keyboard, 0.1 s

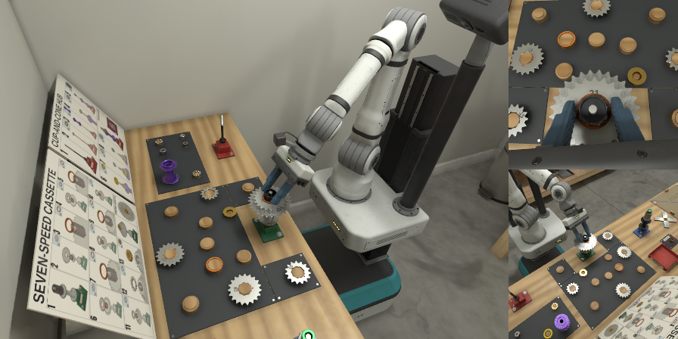R 60 623 618, -53 81 -27, -44 0 90, 41. Camera 762, 2 66 75, 100 -3 0

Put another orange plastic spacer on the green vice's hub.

> z13
